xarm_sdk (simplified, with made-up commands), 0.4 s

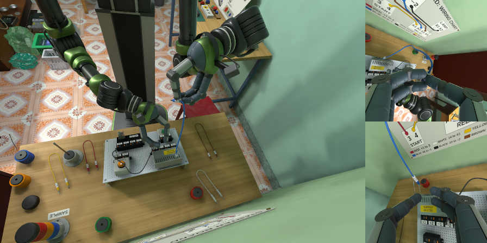R 486 140 230, 69 47 -55, 33 -88 -33, 16, tips 0 -17 145, 12 16 146, -12 16 147. L 494 171 486, 53 -52 -67, 16 -71 68, 0, tips 0 8 130, 12 -8 131, -12 -5 130. Base. Camera 733 119 801, -49 16 -86, 9 99 13
right.set_servo_cartesian([486.2, 139.6, 230.0, -148.6, -50.1, -4.5])
right.set_gripper_position(106)
right.move_thumb(0.0, -17.2, 145.0)
right.move_index(11.5, 15.7, 146.3)
right.move_middle(-11.5, 15.6, 146.6)
left.set_servo_cartesian([494.5, 171.3, 486.3, 134.3, -17.2, 29.6])
left.set_gripper_position(0)
left.move_thumb(0.0, 7.6, 129.9)
left.move_index(11.5, -8.0, 131.0)
left.move_middle(-11.5, -5.1, 129.9)
base.move(0.0, 0.0, 0.0)

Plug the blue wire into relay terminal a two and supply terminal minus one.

right.set_servo_cartesian([488.3, 172.4, 225.4, -149.2, -40.1, -20.5])
right.set_gripper_position(105)
right.move_thumb(0.0, -17.0, 144.8)
right.move_index(11.5, 15.8, 146.2)
right.move_middle(-11.5, 15.7, 146.5)
left.set_servo_cartesian([494.7, 171.5, 486.2, 134.3, -17.2, 29.6])
left.set_gripper_position(2)
left.move_thumb(0.0, 5.0, 128.5)
left.move_index(11.5, -3.3, 128.7)
left.move_middle(-11.5, -5.2, 129.8)
base.move(0.1, 0.1, 0.0)
